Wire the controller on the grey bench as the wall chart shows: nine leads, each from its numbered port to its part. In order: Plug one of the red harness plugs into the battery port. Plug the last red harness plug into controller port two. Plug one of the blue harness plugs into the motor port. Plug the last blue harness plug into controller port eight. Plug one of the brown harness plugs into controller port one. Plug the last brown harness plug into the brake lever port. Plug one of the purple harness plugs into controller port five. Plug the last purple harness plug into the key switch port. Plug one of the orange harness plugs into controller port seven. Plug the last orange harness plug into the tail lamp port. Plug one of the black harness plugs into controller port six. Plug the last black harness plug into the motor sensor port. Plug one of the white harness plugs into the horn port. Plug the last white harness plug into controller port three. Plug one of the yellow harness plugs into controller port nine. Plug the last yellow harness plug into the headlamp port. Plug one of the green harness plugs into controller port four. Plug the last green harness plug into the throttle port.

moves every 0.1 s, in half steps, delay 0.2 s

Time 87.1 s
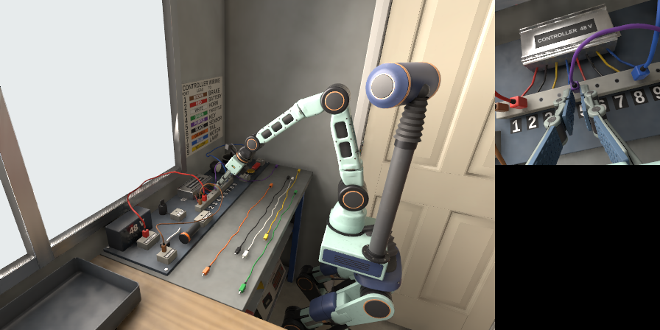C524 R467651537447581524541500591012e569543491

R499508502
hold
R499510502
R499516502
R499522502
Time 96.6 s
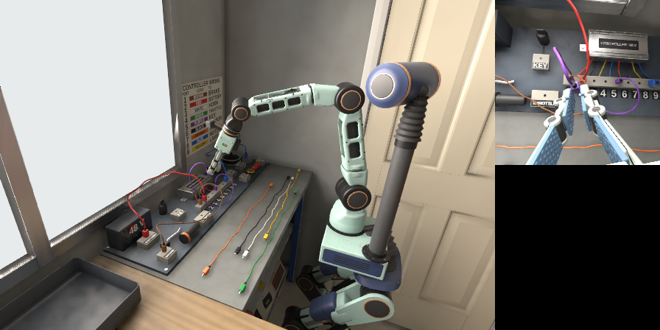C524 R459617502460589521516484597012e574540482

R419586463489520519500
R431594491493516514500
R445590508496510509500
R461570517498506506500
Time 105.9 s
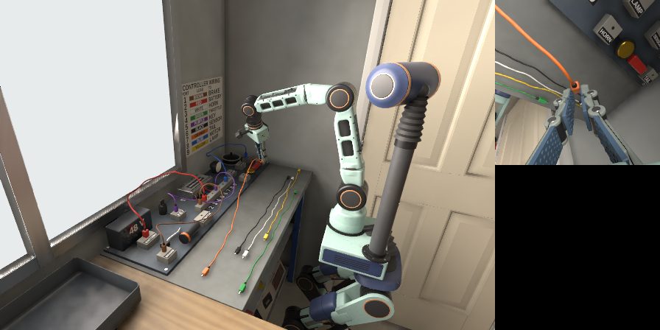C524 R513621555518594528455483588012e575541492

R433494478482538551500
R430514481485538550500
R431528486487540550500
R436546490490540549500
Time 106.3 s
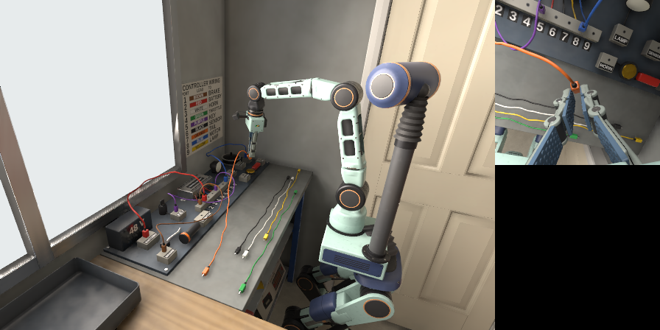C524 R498617550487598513489485598012e580540491

R442562496492542546500
R452572503494538540500
R457580506496534534500
R464578509498526523500
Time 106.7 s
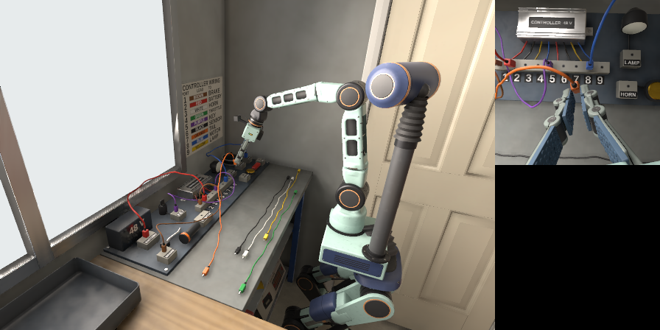C524 R484627549459590515523494597012e582539490

R469570510500516514500
R477556508500510507500
R485538507501504503500
R494518501
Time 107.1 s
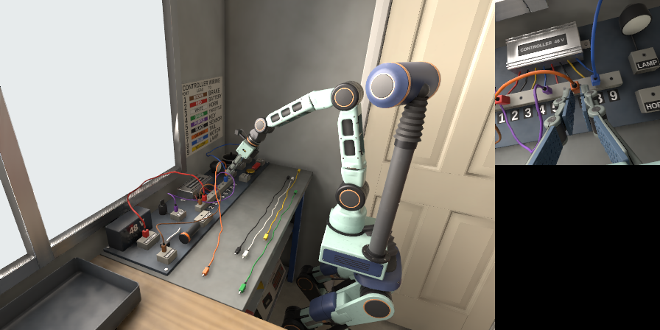C524 R477641551448583522538500592012e577540492

hold
R500502500
hold
R500504500
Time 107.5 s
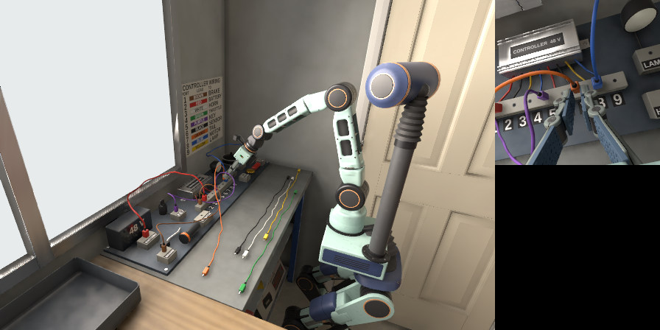C524 R475646552448582523540500592012e574541494

R497514501502500501500
R493526503
R491528506
R491522506
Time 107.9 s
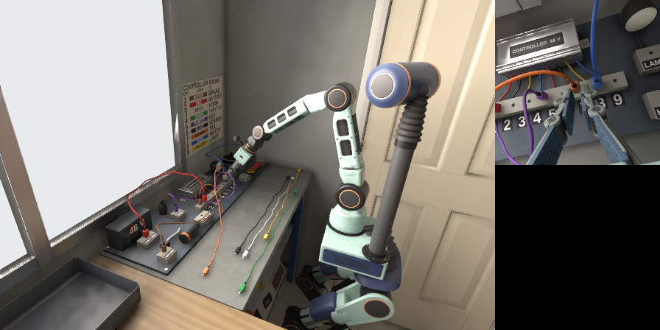C524 R475647552447582523540500592012e573542495

R495514504
R500514500
hold
hold
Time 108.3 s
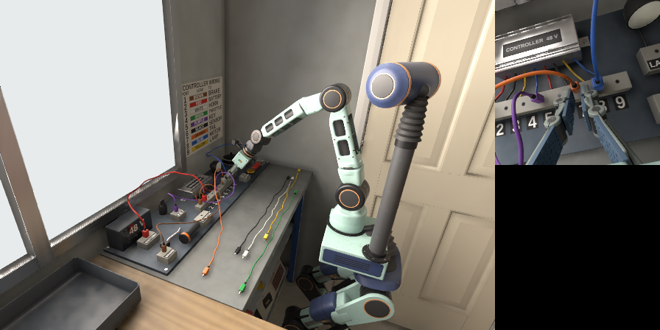C524 R474651553447582523540500592012e570543497

hold
R499514502
R499522502
R499526502
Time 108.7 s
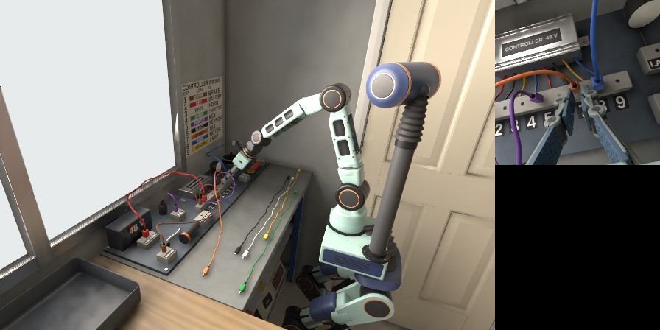C524 R474652552447581524540500592012e570543498

R499530502
hold
hold
R499510502
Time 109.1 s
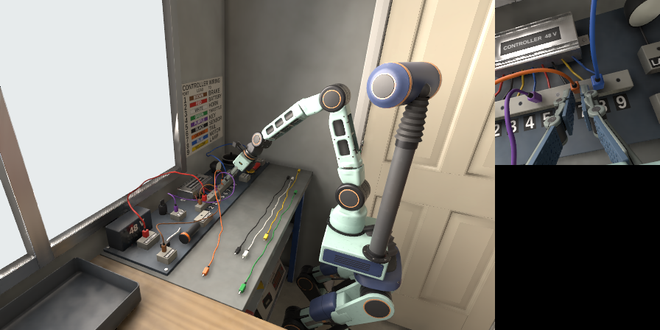C524 R474654553446580524540500592012e570543499

R499500502
R500498500
hold
hold
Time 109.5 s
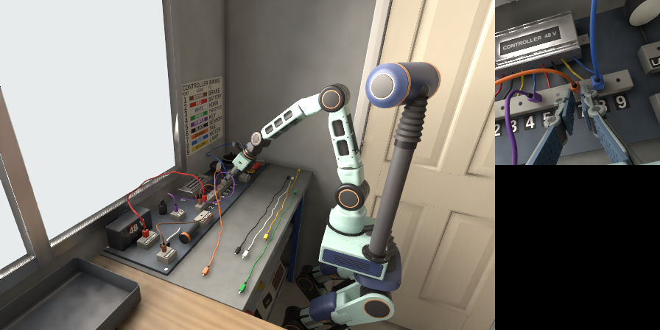C524 R474653553447582523540500592012e570543498

R500500500500500500510
hold
hold
hold
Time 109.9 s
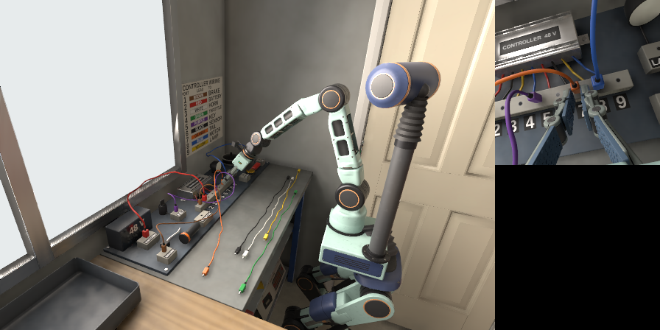C524 R474653553447582523540500592016e570543498

R506488499
R515466493
R527440485497502501500
R539418479494506498500
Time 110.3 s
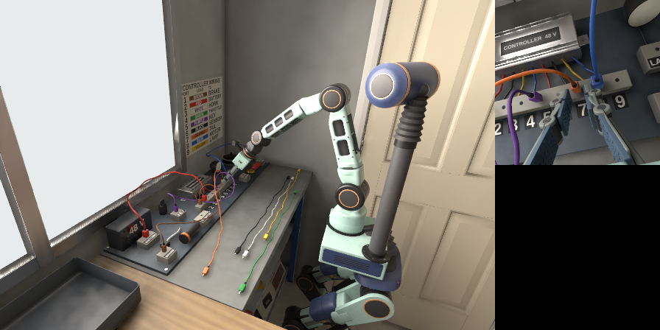C524 R475650552447582523540500592022e572542496

R543406462486512495518
R541404438474518492500
R531414414464524485500
R517434392453528480500
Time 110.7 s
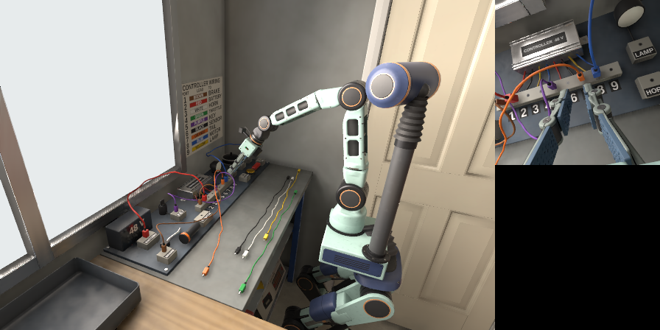C524 R483631543451585519548509587029e587538486

R498460380450528477500
R487476372447528475500
R483488371448526473500
R480496371446522472500
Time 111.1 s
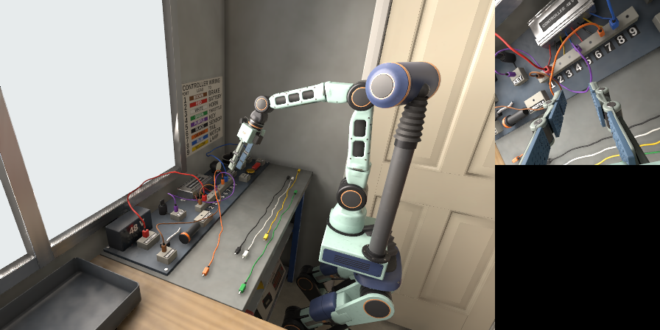C524 R485620522464593499565526571040e589538485

R477500375448522473500
R476502374449522472500
R477506372451522473500
R477512375452522474500
